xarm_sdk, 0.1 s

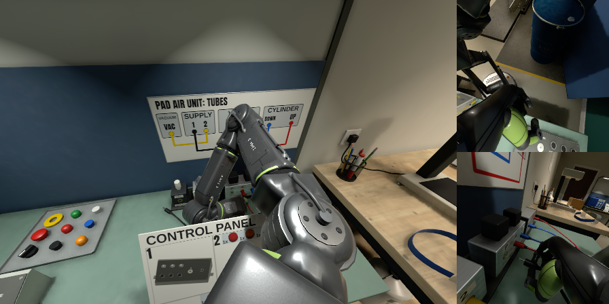R 244 -390 39, 16 -44 -88, -71 -68 21, 2, tips 19 34 106, 19 58 107, 7 45 63, -10 44 56, -22 42 51. L 399 299 352, 56 39 -73, 82 -14 56, 12, tips 18 -28 106, 17 -66 108, 7 -44 74, -10 -40 66, -21 -39 60. Base. Head -56 36. Camera 71 -73 575, 45 -67 -59, -83 -56 0
right.set_servo_cartesian([244.0, -389.6, 39.0, 166.7, -24.8, -40.5])
right.set_gripper_position(20)
right.move_thumb(18.9, 34.0, 105.7)
right.move_index(19.3, 57.6, 107.1)
right.move_middle(6.8, 44.9, 62.7)
right.move_ring(-10.3, 43.7, 55.7)
right.move_little(-21.9, 41.7, 50.7)
left.set_servo_cartesian([398.9, 299.1, 352.3, 142.4, -23.3, 97.5])
left.set_gripper_position(104)
left.move_thumb(17.6, -28.2, 106.3)
left.move_index(17.3, -66.1, 107.6)
left.move_middle(6.5, -43.7, 73.7)
left.move_ring(-9.9, -40.2, 65.8)
left.move_little(-21.4, -38.7, 59.6)
base.move(0.0, 0.0, 0.0)
head.move(-56.3, 36.3)

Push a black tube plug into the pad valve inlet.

right.set_servo_cartesian([244.0, -389.5, 39.0, 166.7, -24.9, -40.4])
right.set_gripper_position(0)
right.move_thumb(18.8, 40.5, 101.9)
right.move_index(20.5, 48.9, 101.8)
right.move_middle(6.8, 45.4, 62.1)
right.move_ring(-10.4, 44.1, 55.4)
right.move_little(-21.6, 42.0, 50.3)
left.set_servo_cartesian([399.0, 299.2, 352.3, 142.5, -23.2, 97.5])
left.set_gripper_position(105)
left.move_thumb(17.6, -28.1, 106.3)
left.move_index(17.1, -66.6, 107.5)
left.move_middle(6.5, -43.6, 73.0)
left.move_ring(-9.9, -40.9, 65.4)
left.move_little(-21.2, -38.7, 59.7)
base.move(-0.2, 0.0, 0.0)
head.move(-56.1, 36.3)
